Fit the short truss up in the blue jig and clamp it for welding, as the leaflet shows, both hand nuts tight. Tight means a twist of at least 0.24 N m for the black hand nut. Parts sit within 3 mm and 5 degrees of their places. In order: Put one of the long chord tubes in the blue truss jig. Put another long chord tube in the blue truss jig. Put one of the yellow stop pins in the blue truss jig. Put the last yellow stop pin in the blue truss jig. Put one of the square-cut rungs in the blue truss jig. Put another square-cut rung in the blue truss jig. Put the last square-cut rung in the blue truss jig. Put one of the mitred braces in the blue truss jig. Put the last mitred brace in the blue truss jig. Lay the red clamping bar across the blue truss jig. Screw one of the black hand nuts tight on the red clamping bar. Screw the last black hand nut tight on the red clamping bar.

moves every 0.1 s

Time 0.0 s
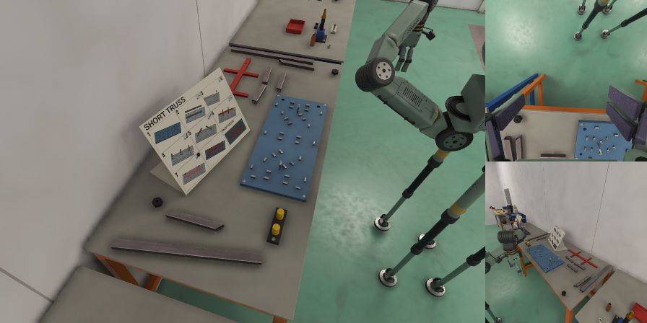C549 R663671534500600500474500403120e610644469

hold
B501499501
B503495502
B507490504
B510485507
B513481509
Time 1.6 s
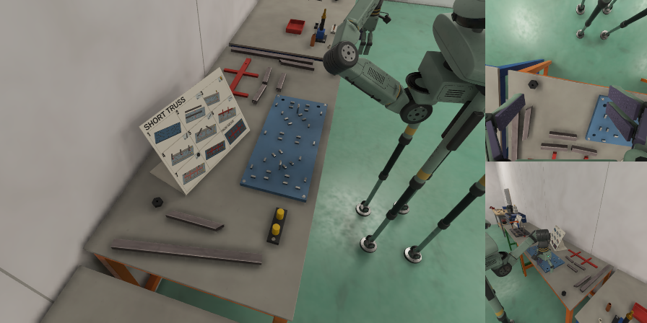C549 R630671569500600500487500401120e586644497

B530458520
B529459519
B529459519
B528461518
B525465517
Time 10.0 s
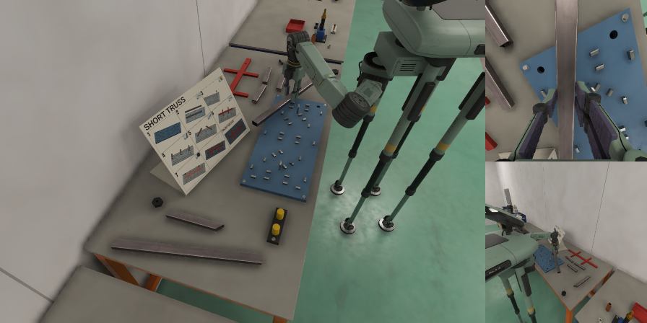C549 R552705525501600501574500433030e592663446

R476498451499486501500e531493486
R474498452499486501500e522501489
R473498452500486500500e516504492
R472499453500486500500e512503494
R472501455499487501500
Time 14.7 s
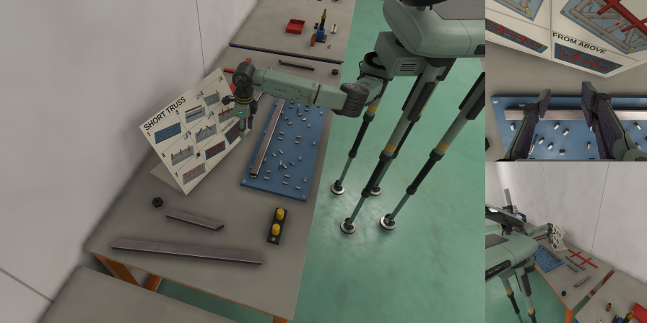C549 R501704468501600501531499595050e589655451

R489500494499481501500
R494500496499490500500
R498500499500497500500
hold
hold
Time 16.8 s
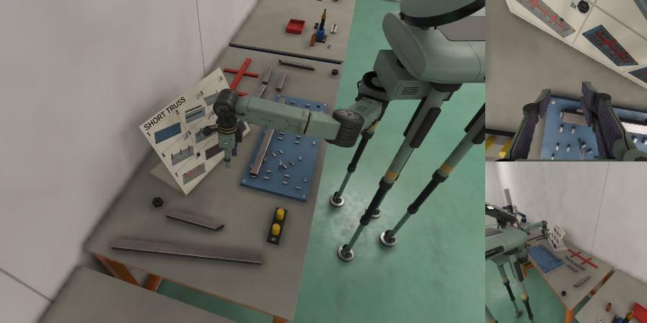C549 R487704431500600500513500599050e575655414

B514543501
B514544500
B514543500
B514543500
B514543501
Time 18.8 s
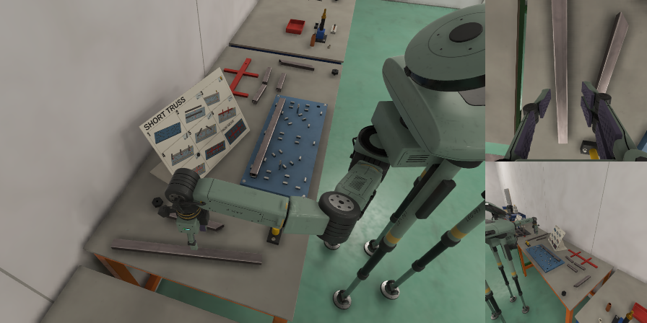C549 R464704354500600500513500599050e553655340

hold
hold
hold
hold
hold
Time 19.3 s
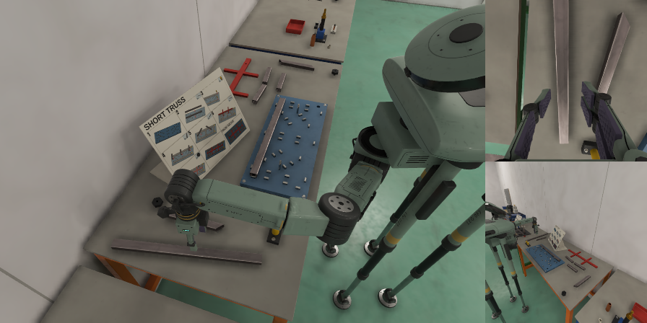C549 R464704353500600500513500599050e553655340

hold
R489503499
R479507498500499500500
R476518499
R481526499500499500500
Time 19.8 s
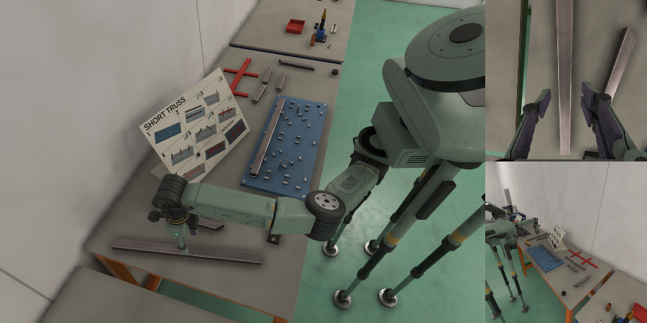C549 R456709353501600501512499599050e546658344

R488527499
R495522500
R499512500
hold
hold
hold
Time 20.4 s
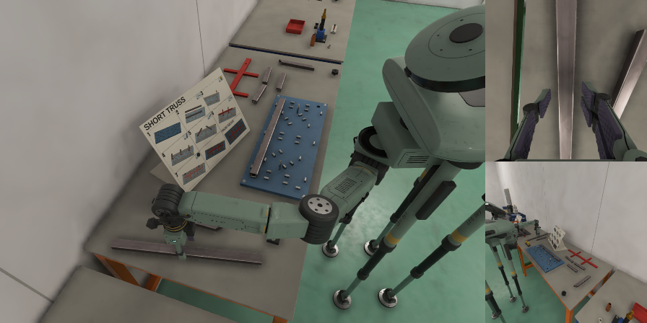C549 R454717352500600500511500599050e544663344

R500506500
R500511501
R500513500
R500509500
R500505500
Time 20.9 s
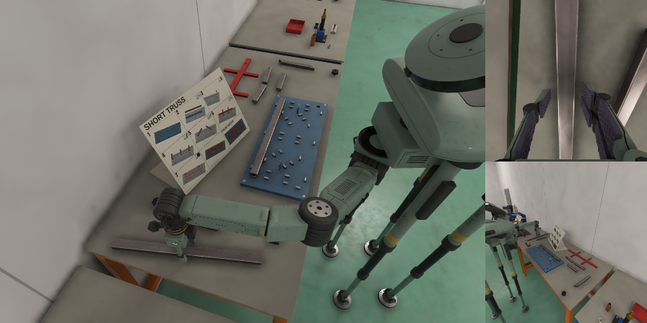C549 R454721352500600500511500599050e544665343

hold
hold
hold
R500500501500500500470
hold
hold
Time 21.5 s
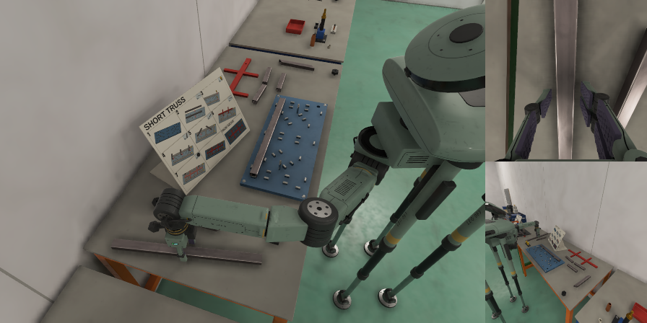C549 R454722353500600500511500599044e544665343

hold
hold
hold
R500500500
hold
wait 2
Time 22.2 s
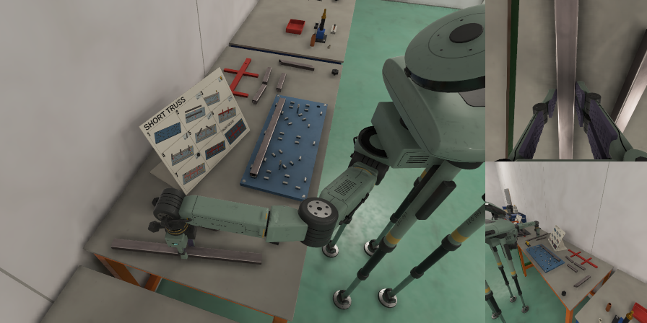C549 R454722353500600500511500599030e544665343

R500487500
R501472500
R506457504500502501500
R514450508500505501500
R525457514500509500500
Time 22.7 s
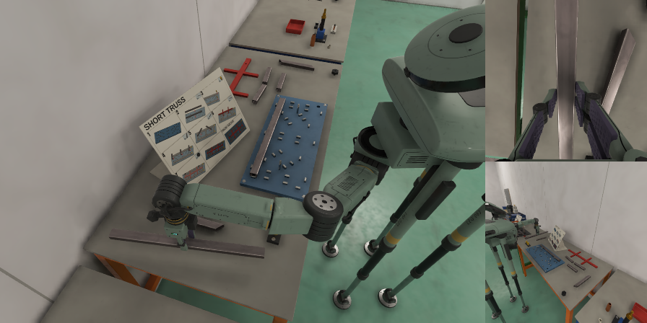C549 R456709354500600500514500599030e546658344

R536469520500512500500
R543482524500514500500
R545490526500515499500
R545495528500515498500
R545497529500516499500
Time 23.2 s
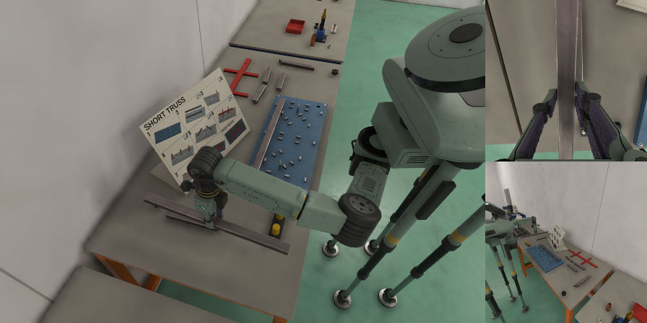C549 R476698366499600500538501593030e563650336

R545498529501516499500
R544498530501516499500
R544498531501516499500
R542498532500515499500
R541498533500515499500
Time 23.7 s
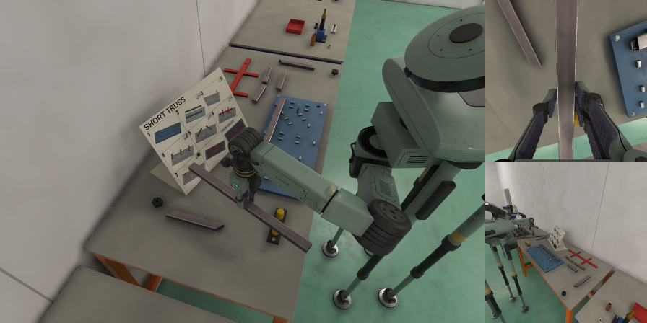C549 R503698384499600500566501575030e575649331

R541498534501516499500
R540499535501516499500
R539499537500517499500
R537498538500516499500
R536498539501516499500
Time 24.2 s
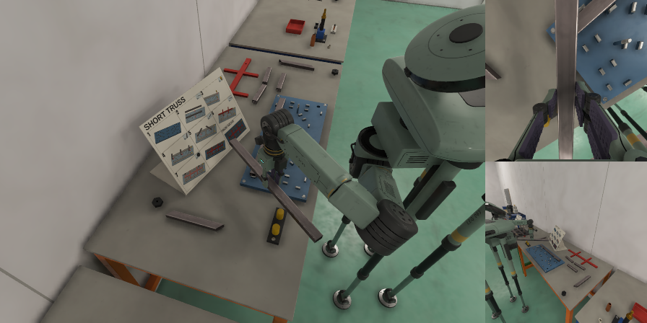C549 R524698403500600499586501551030e577648331

R535498541501516499500e473510505
R534498542501516499500e467509509
R532499542501517500500
R532498544501517500500e462497522
R530498544501516499500e454500528
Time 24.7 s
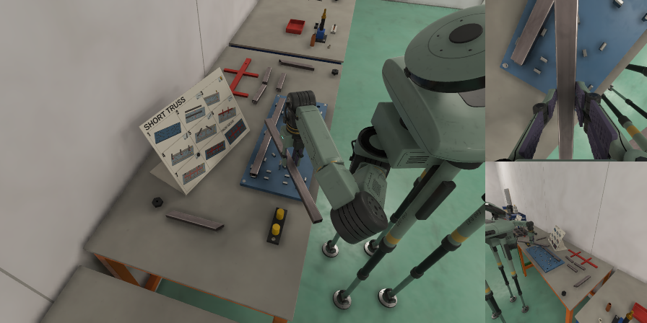C549 R542698425499600499597501523030e561649338

R529498546501516499500e448502536
R528498545501516499500e450500543
R528498546501516500500e450501551
R527499547501516500500e452502559
R526501548501516499500e455507565
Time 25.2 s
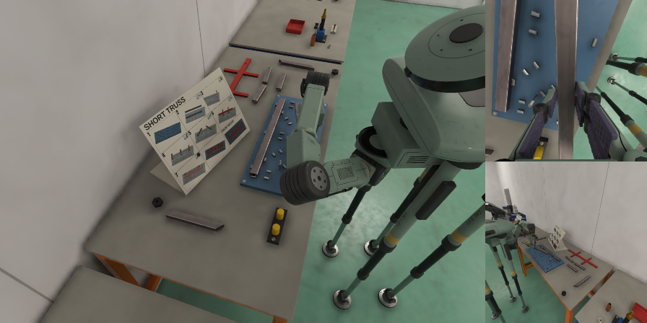C549 R558698450499600499600501493030e534648364

R525505547501516499500e463506564
R524511545501515499500e468512567
R520519536501512499500e476515553
R513525524501508499500
R507522511
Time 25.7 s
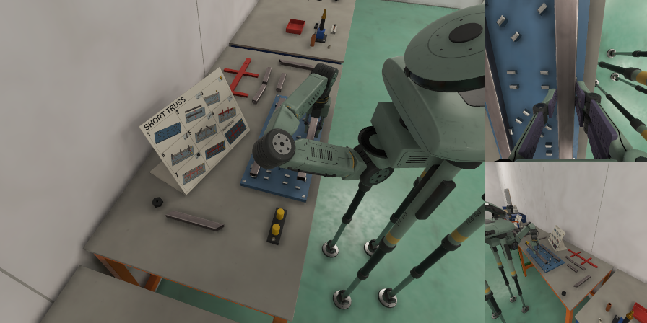C549 R568705469500600499595500470030e520653394

R503517504501501500500
R500509501
hold
hold
hold
R500502500
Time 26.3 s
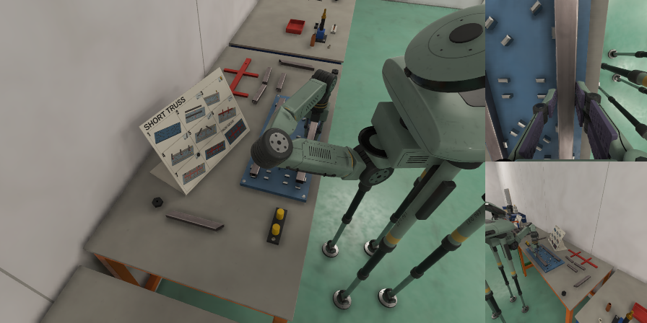C549 R569712471500600500595500468030e519654395

R499507499
R499508499
R500507500
R500505499
R500502498
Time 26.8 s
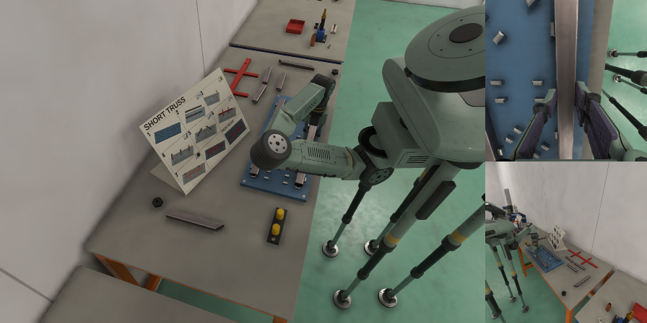C549 R569717470500600500595500468030e519656395

R499500497
R499499496
hold
hold
R500501498500500500510
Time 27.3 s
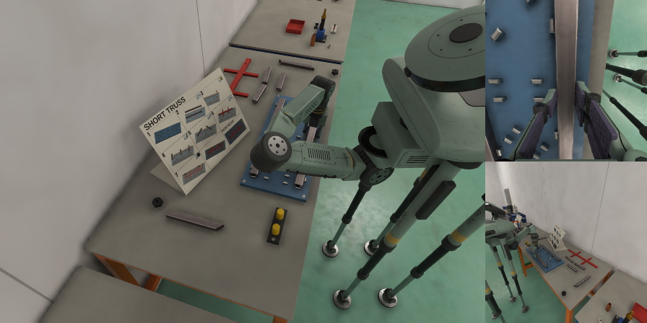C549 R569717470500600500595500468030e519657394

R500501498500500500509
hold
hold
hold
hold
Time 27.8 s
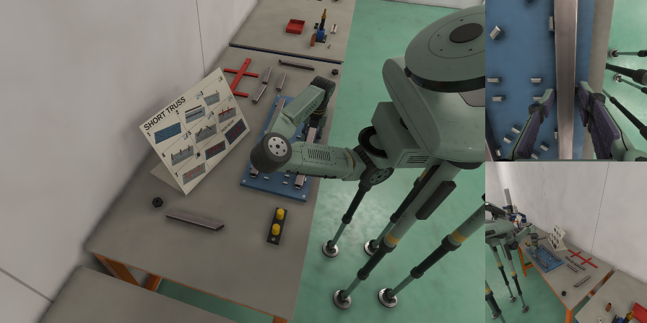C549 R569717469500600500595500468039e519657393

R500486500
R498472497500500500505
R492469483
R485475467
R481483456
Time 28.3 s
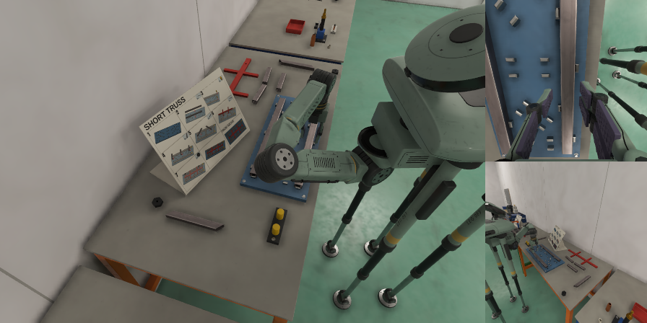C549 R564704459500600501595500468044e522656383

R479491452
R479497451e529514436
R479500450e546500430
R479500450e555497434
R479500450e557502443
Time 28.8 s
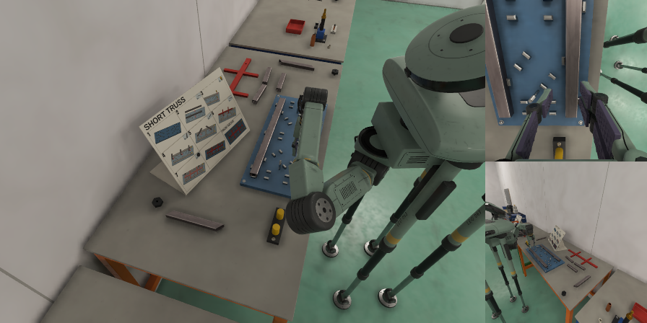C549 R553703433500600501595500468044e541662348

R478501449e563501449
R478501449e568496457
R479500451e563497468
R478500450e561495476
R477501449e559492483
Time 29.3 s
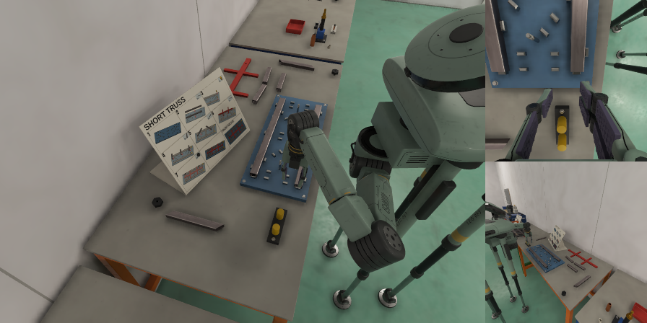C549 R541703405501600501595500468044e575662326

R478502451e547497489
R480504453e539497494
R482506458e529500496
R486510468
R490513478
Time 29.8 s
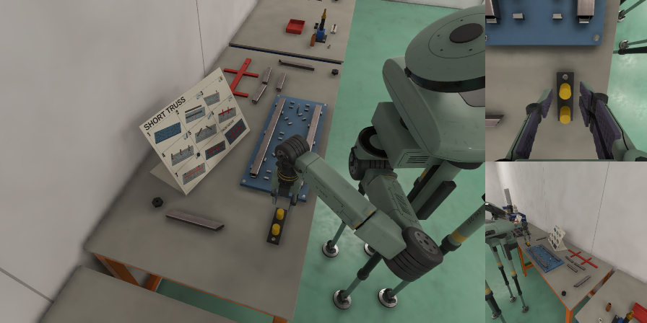C549 R531707384500600501595500468044e594663322

R495509490
R499504497
R500501500
hold
R500501500
R500507500
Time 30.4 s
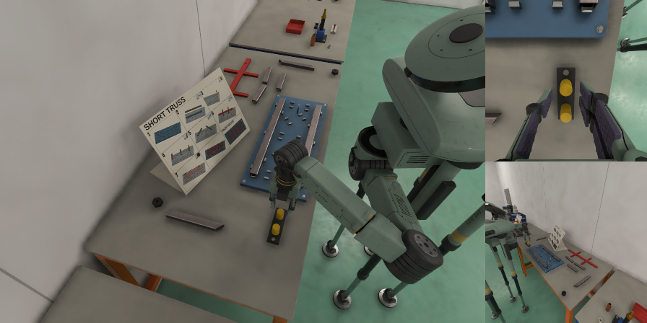C549 R530709382500600500595500468044e595665321

R500514500
R500516500
R500513500
R500507500
hold
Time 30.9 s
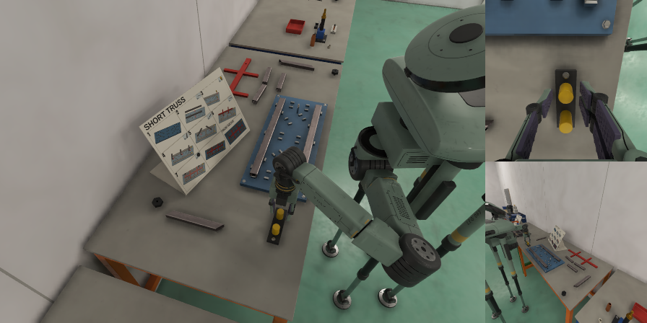C549 R530715382500600500595500468044e595669320

hold
hold
R500500500500500500470
hold
hold
hold
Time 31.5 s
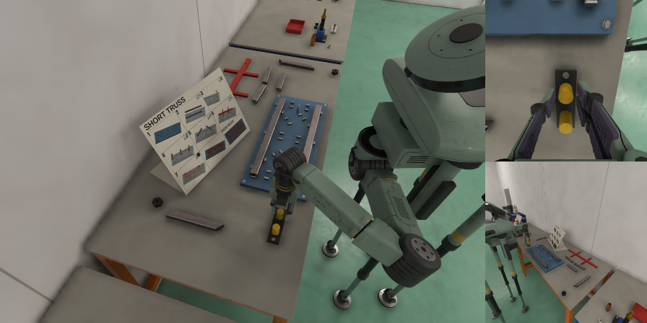C549 R530715382500600500595500468031e595669320

hold
hold
hold
hold
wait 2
R500486500
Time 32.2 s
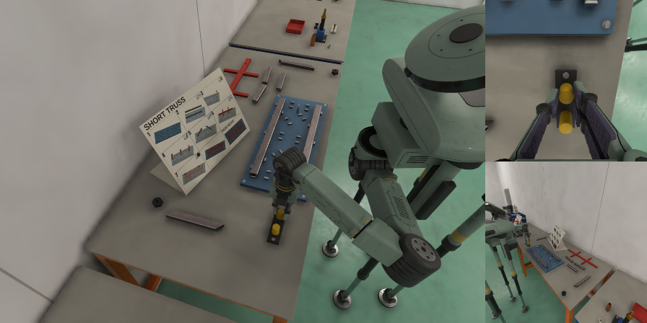C549 R530715382500600500595500468023e595669320

R501473503
R507471517
R513477533
R517485544
R518494548e477474513
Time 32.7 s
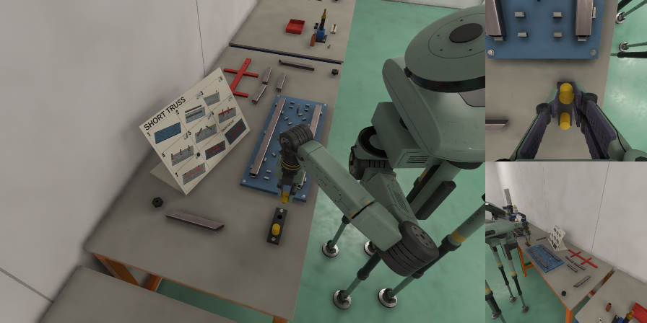C549 R534704392500600500595500468023e589658324

R519498550
R519499550e463483516
R519500549e454492518
R519501550e443499524
R520501550e435506531
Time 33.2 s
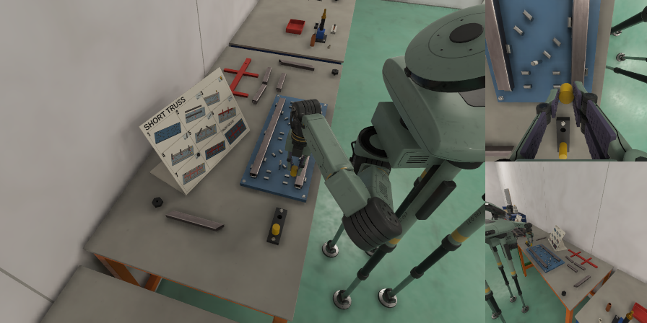C549 R546703422500600499595500468023e567649334

R520500550e434506540
R520499551e439501548
R519499550e444501555
R519500551e444507564
R519500551e453506567
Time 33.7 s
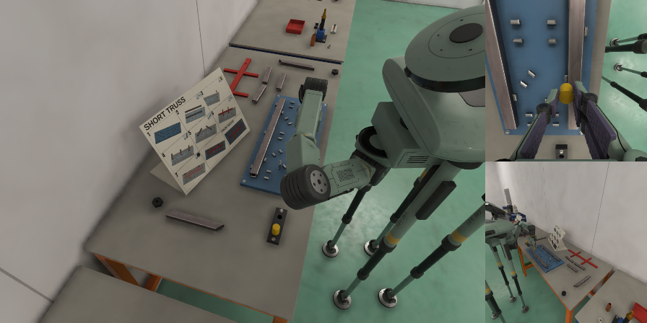C549 R557702449500600499595500468023e534650362

R520500551e462504570
R520500551e470505571
R520500551e479503570
R519500550e489498565
R520499551e492504566
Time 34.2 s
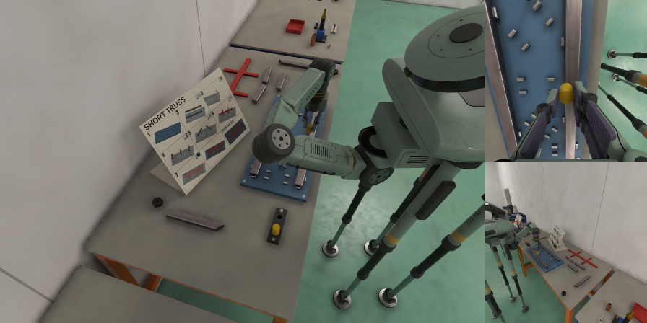C549 R566703474500600499595500468023e520651401

R519499550e498504562
R520500551
R519500550e508502556
R519500550e509511557
R519500550e514507553
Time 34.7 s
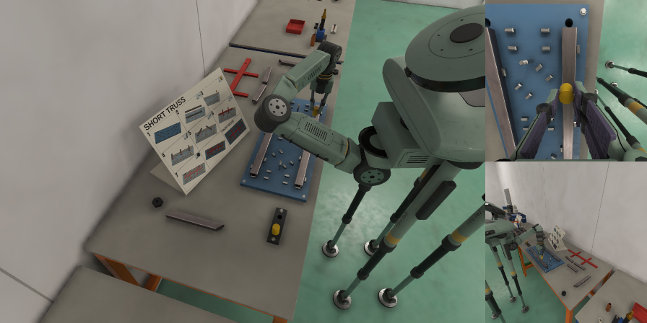C549 R578702504500600499595500468023e523653434

R519501550e519501549
R519502550
R516505545
R513508536
R507512521
